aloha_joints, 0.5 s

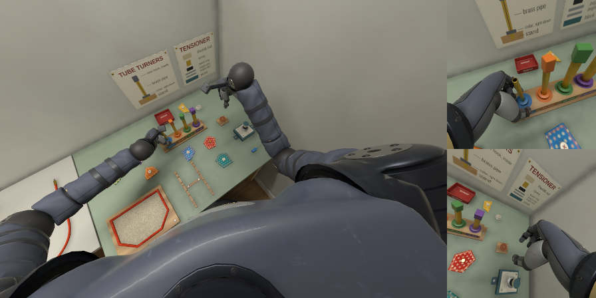R joints 22 12 -15 114 7 -97 19, 540 -176 1013, 0 0 -100, 100 0 0, 20, tips 15 23 124, 15 71 126, 6 43 74, -10 40 66, -22 39 59. L joints 39 40 -74 98 9 -51 104, 546 122 853, 14 -40 -90, -94 -33 0, 24, tips 15 -20 124, 15 -74 125, 6 -43 74, -10 -40 66, -22 -39 59. Torso joints 809. Base. Camera 108 -21 1499, 41 -14 -90, -33 -94 0
[0.675, 0.696, -1.294, 1.707, 0.158, -0.898, 1.811, 0.25, 0.015, -0.020, 0.124, 0.015, -0.074, 0.125, 0.006, -0.043, 0.074, -0.010, -0.040, 0.066, -0.022, -0.039, 0.059, 0.388, 0.203, -0.265, 1.995, 0.121, -1.691, 0.326, 0.21, 0.015, 0.023, 0.124, 0.015, 0.071, 0.126, 0.006, 0.043, 0.074, -0.010, 0.040, 0.066, -0.022, 0.039, 0.059, 0.809, 0.000, 0.000, 0.000]

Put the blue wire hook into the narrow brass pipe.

[0.684, 0.776, -1.277, 1.787, 0.203, -0.906, 1.790, 0.25, 0.015, -0.020, 0.124, 0.015, -0.074, 0.125, 0.006, -0.044, 0.074, -0.010, -0.041, 0.065, -0.022, -0.039, 0.059, 0.278, 0.268, -0.301, 2.072, 0.075, -1.640, 0.298, 0.12, 0.015, 0.028, 0.124, 0.016, 0.064, 0.125, 0.006, 0.044, 0.074, -0.010, 0.040, 0.066, -0.021, 0.039, 0.059, 0.809, 0.000, 0.000, -0.001]
